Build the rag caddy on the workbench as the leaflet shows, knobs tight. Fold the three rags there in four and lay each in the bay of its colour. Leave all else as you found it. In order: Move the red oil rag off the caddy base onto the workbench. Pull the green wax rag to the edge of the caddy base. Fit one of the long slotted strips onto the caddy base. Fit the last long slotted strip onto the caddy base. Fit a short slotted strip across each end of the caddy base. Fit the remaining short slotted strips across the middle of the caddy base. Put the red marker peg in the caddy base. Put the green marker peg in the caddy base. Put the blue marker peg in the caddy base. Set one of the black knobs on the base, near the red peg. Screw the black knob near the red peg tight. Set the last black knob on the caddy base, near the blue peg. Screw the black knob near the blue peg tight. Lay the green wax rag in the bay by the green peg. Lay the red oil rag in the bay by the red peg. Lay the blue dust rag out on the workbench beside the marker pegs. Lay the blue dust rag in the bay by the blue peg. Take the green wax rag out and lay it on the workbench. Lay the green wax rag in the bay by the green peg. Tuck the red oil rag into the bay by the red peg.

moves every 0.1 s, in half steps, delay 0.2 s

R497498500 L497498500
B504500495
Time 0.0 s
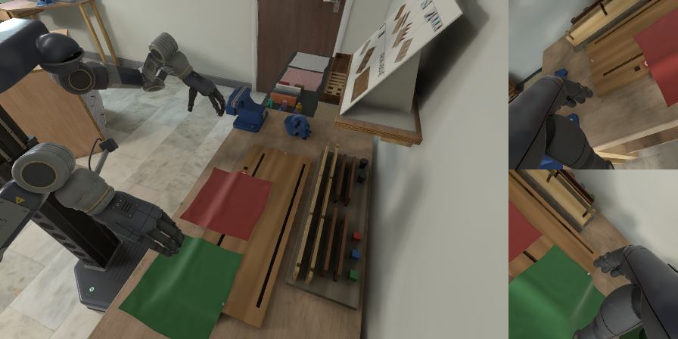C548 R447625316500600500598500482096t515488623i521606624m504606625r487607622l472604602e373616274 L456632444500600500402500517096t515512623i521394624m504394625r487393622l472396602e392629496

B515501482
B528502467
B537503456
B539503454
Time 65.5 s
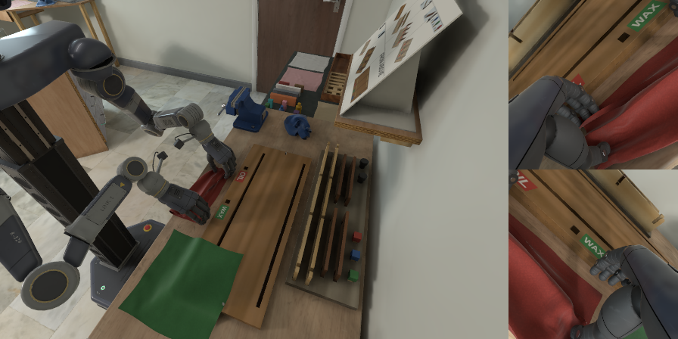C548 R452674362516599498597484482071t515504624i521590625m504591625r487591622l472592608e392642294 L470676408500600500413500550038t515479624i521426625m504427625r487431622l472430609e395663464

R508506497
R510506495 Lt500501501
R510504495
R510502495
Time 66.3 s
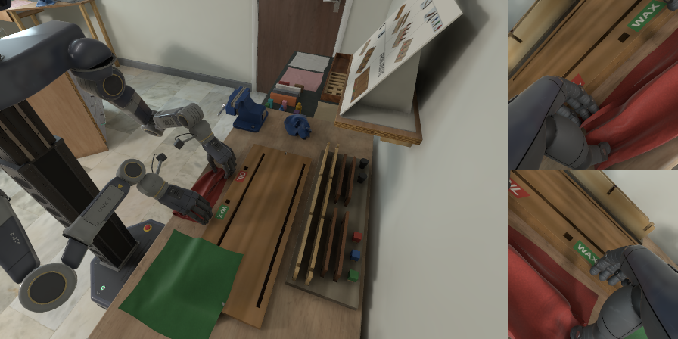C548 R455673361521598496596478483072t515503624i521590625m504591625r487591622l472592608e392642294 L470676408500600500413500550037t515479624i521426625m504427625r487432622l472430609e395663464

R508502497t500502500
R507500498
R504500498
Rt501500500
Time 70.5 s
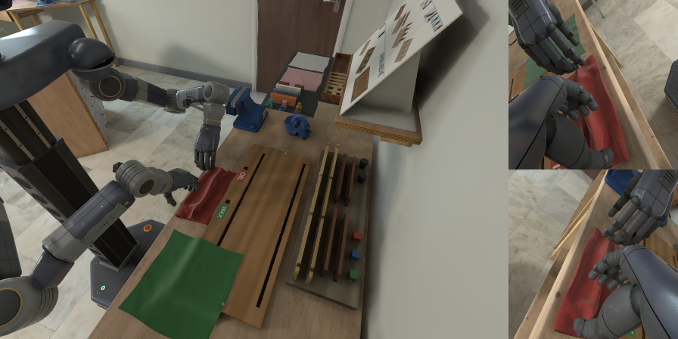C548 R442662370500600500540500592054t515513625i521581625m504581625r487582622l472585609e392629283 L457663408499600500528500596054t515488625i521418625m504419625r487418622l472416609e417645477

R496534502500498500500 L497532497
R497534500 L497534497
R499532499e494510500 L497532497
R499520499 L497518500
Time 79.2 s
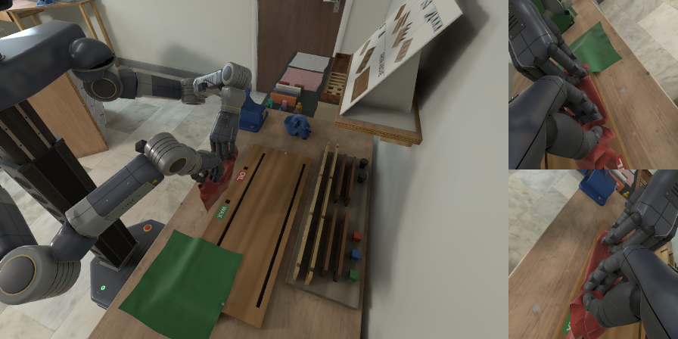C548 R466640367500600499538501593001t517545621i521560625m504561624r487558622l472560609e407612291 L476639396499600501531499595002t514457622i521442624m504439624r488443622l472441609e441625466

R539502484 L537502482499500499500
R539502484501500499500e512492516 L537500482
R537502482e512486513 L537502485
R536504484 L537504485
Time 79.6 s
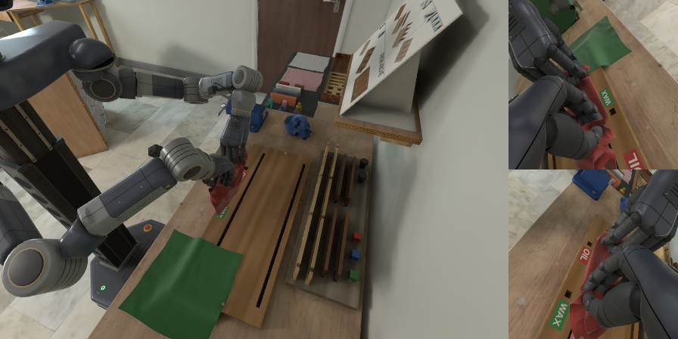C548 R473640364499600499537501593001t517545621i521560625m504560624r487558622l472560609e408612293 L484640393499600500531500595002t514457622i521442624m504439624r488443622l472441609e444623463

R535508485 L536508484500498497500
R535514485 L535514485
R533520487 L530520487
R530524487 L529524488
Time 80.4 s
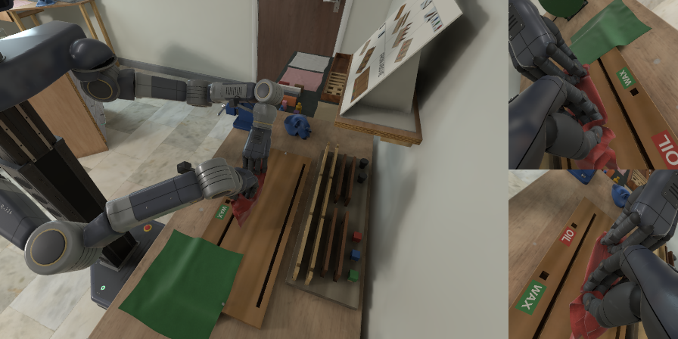C548 R490648358500600500537500593001t517545621i521560625m504560624r487558622l472560609e414611303 L501648387500600500530500595002t514457622i521442624m504439624r488443622l472441609e451619450

R528528487 L528528490
R529528488 L526528489
R529526488 L528526487
R526526489 L528526487
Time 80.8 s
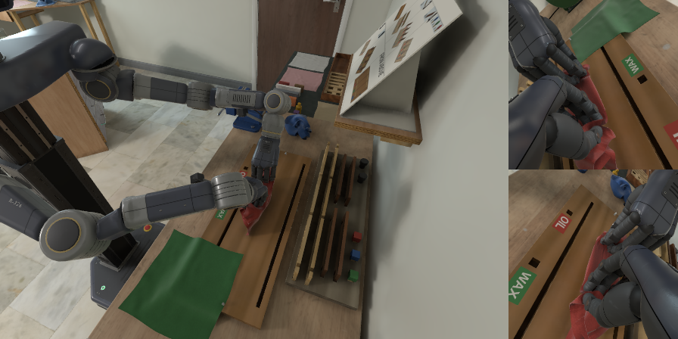C548 R497655355499600500537500593001t517545621i521560625m504560624r487558622l472560609e417610310 L507655384500600500530500595002t514457622i521442624m504439624r488443622l472441609e453618444

R523524489 L528526487
R509514492 L526524489
L514514494
hold
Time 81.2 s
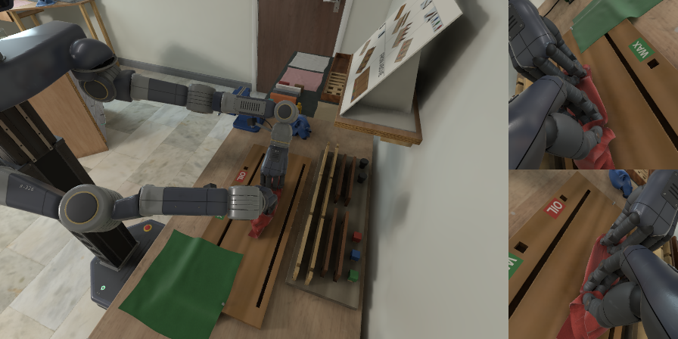C548 R503660354500600500537500593001t517545621i521560625m504560624r487558622l472560609e420606322 L515661382500600500530500595002t514457622i521442624m504439624r488443622l472441609e455613433

hold
hold
hold
L496498499
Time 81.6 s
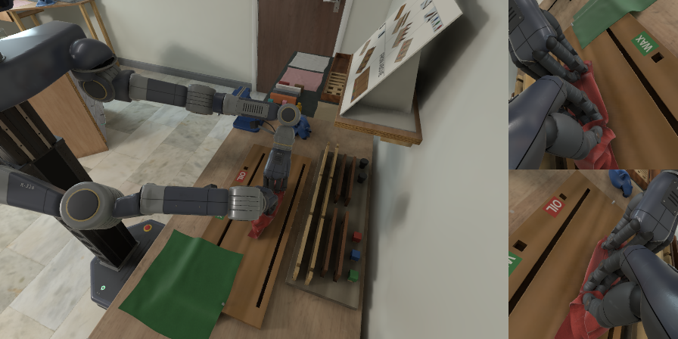C548 R503660353500600500537500593001t517545621i521560625m504560624r487558622l472560609e420606322 L515662381501600500530500595002t514457622i521442624m504439624r488443622l472441609e455613432

R493500499
R493502499 L496500499
R493502499 L494502500
L494504500
R493500499 L494504500
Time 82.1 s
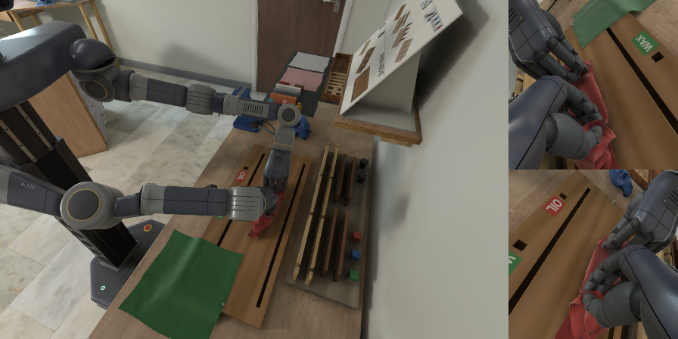C548 R503661353500600500537500593001t517545621i521560625m504560624r487558622l472560609e420607322 L515662381501600500530500595002t514457622i521442624m504439624r488443622l472441609e455613432

R493502499
R492502500 L496502499
R492500500 L496504499
R493500499 L494502500
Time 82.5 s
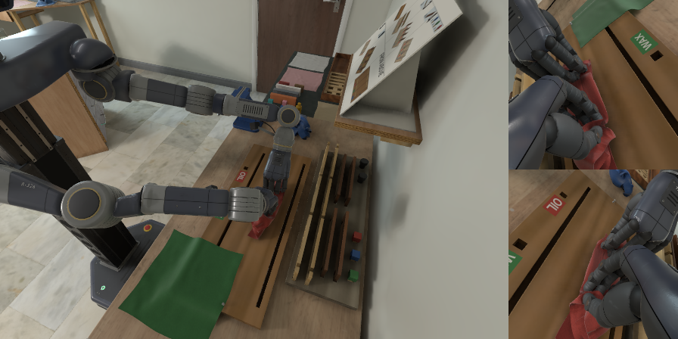C548 R503661353500600500538500593001t517545621i521560625m504560624r487558622l472560609e420607322 L515663381501600500530500595002t514457622i521442624m504439624r488443622l472441609e455614432

L494502500
R493500499501500499500
hold
hold
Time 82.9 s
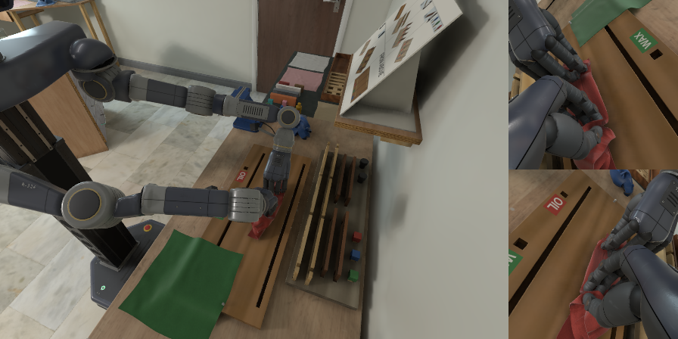C548 R503662353500600500537500593001t517545621i521560625m504560624r487558622l472560609e420607322 L515664381501600500530500595002t514457622i521442624m504439624r488443622l472441609e455614432

R493500499 L496500499
hold
hold
R493500499 L494498500
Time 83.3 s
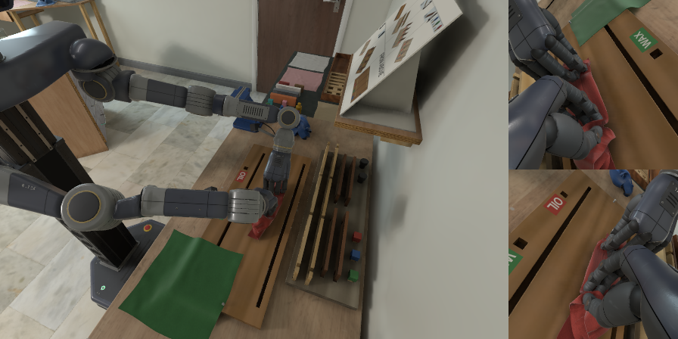C548 R503662353500600500537500593001t517545621i521560625m504560624r487558622l472560609e419608322 L515664381500600500530500595002t514457622i521442624m504439624r488443622l472441609e455614432

L494500500
R493500499 L494502500
hold
R492500500
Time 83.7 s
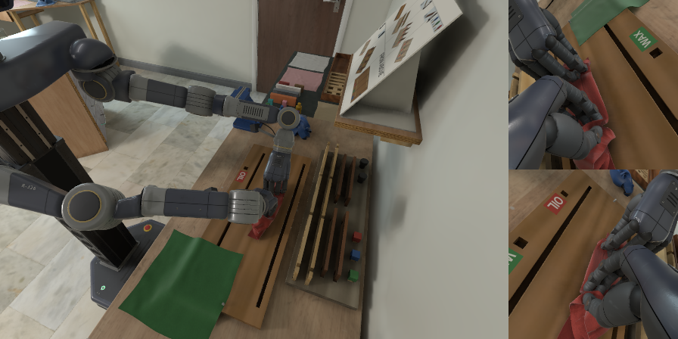C548 R503663353500600500537500593001t517545621i521560625m504560624r487558622l472560609e419608322 L515665381501600500530500595002t514457622i521442624m504439624r488443622l472441609e455614432

L494500500
hold
R493500499 L496502499
R493502499 L496502499
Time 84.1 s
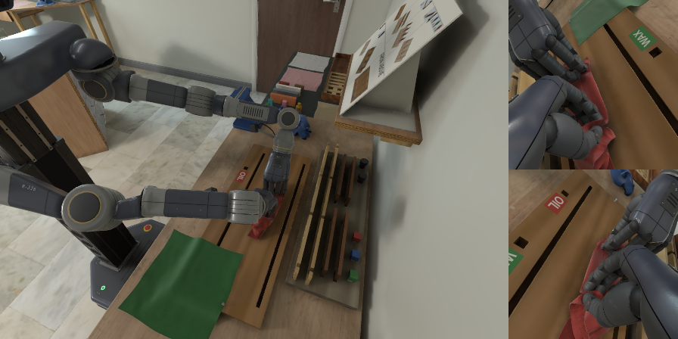C548 R503663353500600500537500593001t517545621i521560625m504560624r487558622l472560609e419608321 L515665381500600500530500595002t514457622i521442624m504439624r488443622l472441609e455614432

hold
R493500499 L494502500
R493502499
R493502499 L494502500
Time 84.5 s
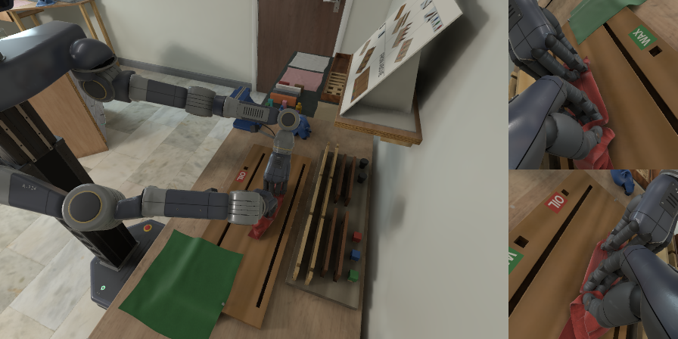C548 R503664353500600500538500593001t517545621i521560625m504560624r487558622l472560609e419608322 L515666381501600500530500595002t514457622i521442624m504439624r488443622l472441609e455614431

L494502500
R492502500 L493502499
L496502499
R491502498 L496502499
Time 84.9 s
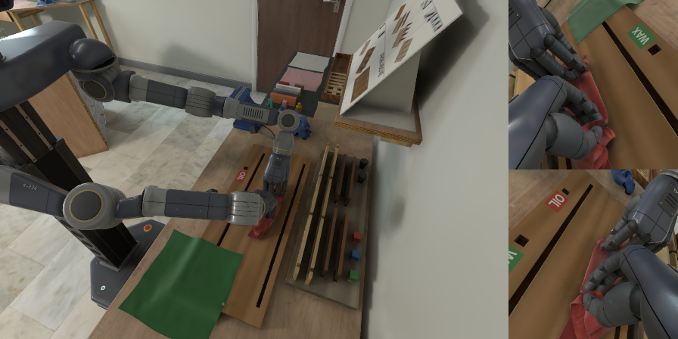C548 R503665353500600500537500593001t517545621i521560625m504560624r487558622l472560609e419608322 L515667381501600500530500595002t514457622i521442624m504439624r488443622l472441609e455615431

hold
R493502499 L494500500
L494502500
R492500500 L494502500
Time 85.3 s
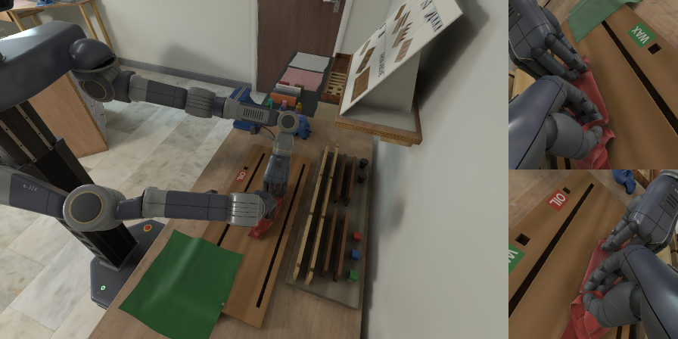C548 R503665353500600500537500593001t517545621i521560625m504560624r487558622l472560609e419609322 L515668381501600500530500595002t514457622i521442624m504439624r488443622l472441609e455615431

L494502500
R491502498 L493502499
L494502498
L496502499
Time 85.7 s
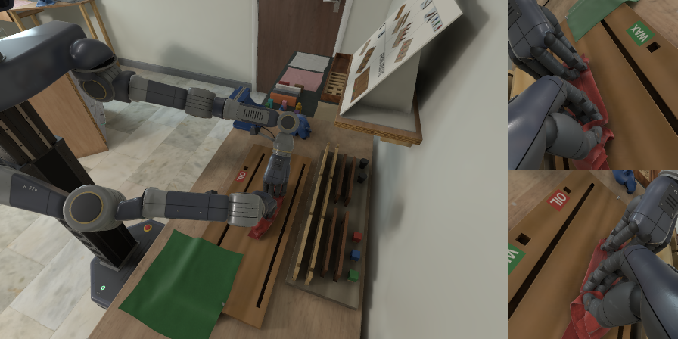C548 R503666353500600500537500593001t517545621i521560625m504560624r487558622l472560609e419609322 L515669381501600500530500595002t514457622i521442624m504439624r488443622l472441609e454615431

L494502500
L494502500
L494502500
L496502499
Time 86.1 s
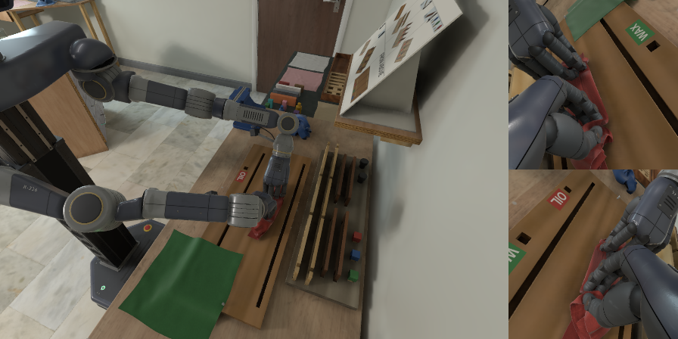C548 R503666353500600500537500593001t517545621i521560625m504560624r487558622l472560609e419609322 L515670381500600500530500595002t514457622i521442624m504439624r488443622l472441609e454616430

L494502500
L494500500
L494502500
hold
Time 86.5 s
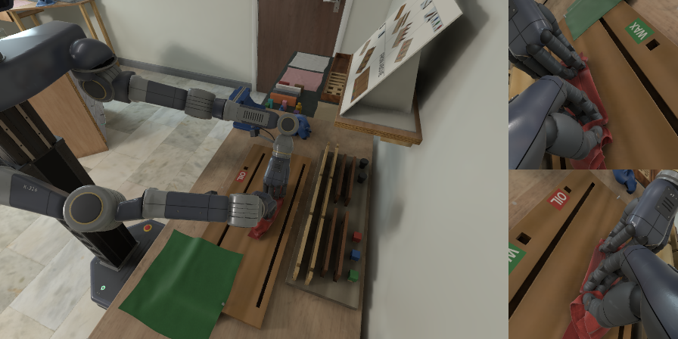C548 R503666353500600500537500593001t517545621i521560625m504560624r487558622l472560609e419609322 L515670381501600500530500595002t514457622i521441624m504439624r488443622l472441609e454616430

hold
hold
L494502500
L494504500
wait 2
L497500500
Rt500505498i499494498m500501500r500502500l500502500 L503492503t503493498i500505499m500499501r500497500l500498500
Rt499489502i500506500m500510501r500511501l499512501 L509486505500498500500t502509502i500493501m500490502r499487501l499488501
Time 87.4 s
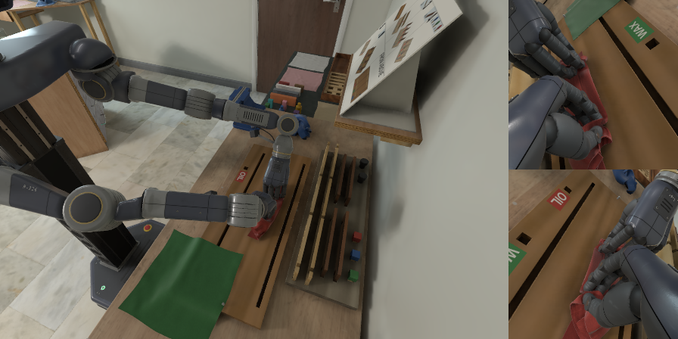C548 R502666353500600500537500593001t517545621i521560625m504561624r487558622l472560609e419609322 L515671381501600500530500595002t514457622i521441624m504440623r488443622l472441609e454615429

Rt499472503i500519501m500516501r500522500l499517501 L506486502500498500500t501526503i500480501m500481502r500482500l499482501
Rt499469503i500522501m500516501r500517500l500519500 Lt500530503i500479501m500481501r500480500l501479499
Rm500512500r500511499l501513499 Lt500522501i500485500l501487499
Rr500506499l501508499 Lr500493499l501493499
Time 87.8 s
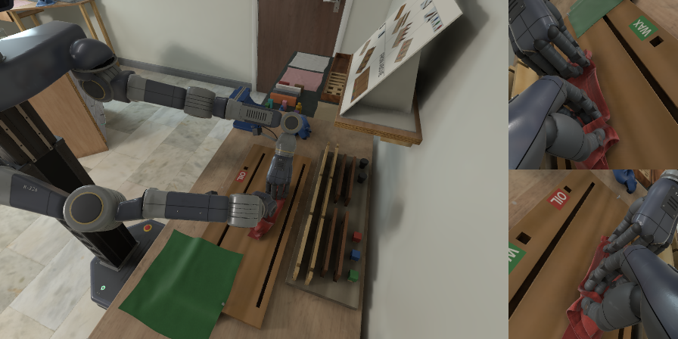C548 R503666353500600500537500593032t516527624i521573625m504573625r487574622l471574611e419609322 L518669382500600500529500596032t515474624i521428626m504425626r487428622l471426611e455611425

Rm500503500r500504500 Lm500499500
Lr500499500
Rt500499500
L492496500
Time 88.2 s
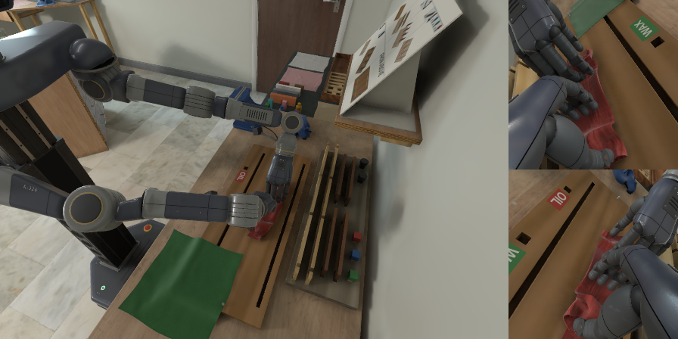C548 R503666353500600500537500593056t515512625i521582625m504582625r487583622l472585610e419609322 L518669382500600500530500596056t515489625i521418626m504417625r487417621l472415609e455611425

hold
hold
hold
R487484497500504500500t500499500i500501500m500501500r500501500 L488486505500498500500i500499500m500499500r500499500l500499500
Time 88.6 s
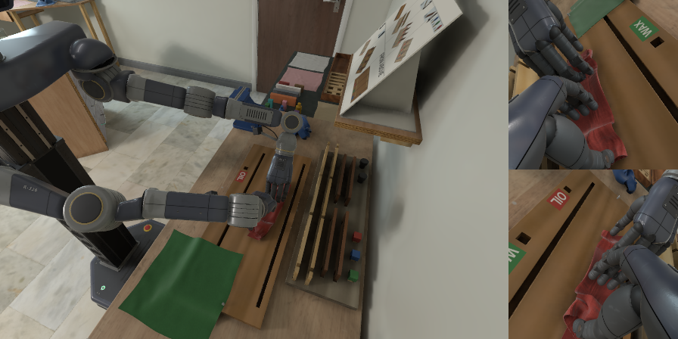C548 R503666353500600500537500593056t515511625i521582625m504582625r487583622l472585610e419609322 L518669382500600500529500596056t515489625i521418626m504417626r487417622l472415609e455611426

R480470493500508500500 L484472512500494500500t500499500i501500500m500501500r500500499l500499500
R470466489500514500500 L478464515500492500500i501500500r500500499l500501500
R463464491500520500500t500499500i500501500m500501500r500501500l500502500 L470464513500492500500i500501500m500501500r500501500l500501500
R458466490500524500500 L468466512500490500500
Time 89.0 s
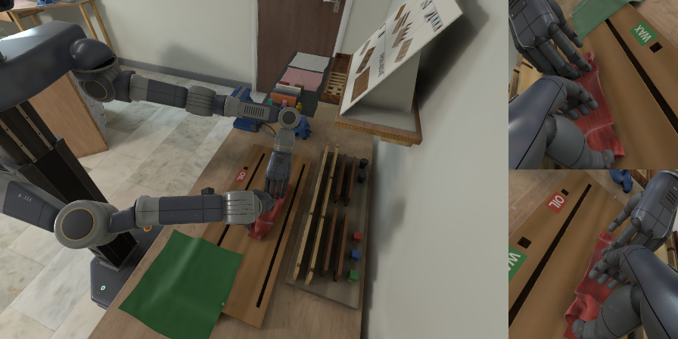C548 R500661352500600500543500590058t515510625i521583625m504583625r487583622l472585610e416613310 L515664384500600500526500597056t515489625i522418626m504418626r487417621l472415609e454616436

R455468490500528500500m500501500r500501500 L467468510500490500500
R454470489501530501500t500498500i500502500m500502500r500502500l500501500 L464470508499490501500
R454470489501530501500t500499500i500501500m500501500r500501500e467500447 L464472508499490501500
R454472489500528500500t500498500i500502500m500502500r500502500l500501500e470494452 L464472508500490500500
